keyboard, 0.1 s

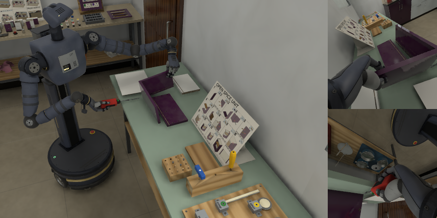R -359 1207 1541, 92 11 37, -20 95 23, 27, tips 16 26 124, 23 62 124, 1 74 126, -12 71 121, -28 65 109. L 37 1084 1718, -26 96 -11, -38 0 93, 9, tips 16 -33 124, 24 -57 126, 7 -58 125, -10 -43 56, -22 -42 51. Base. Camera 2086, 0 63 78, 100 -1 0

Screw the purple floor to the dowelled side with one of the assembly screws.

R> d1 x15 L> x9
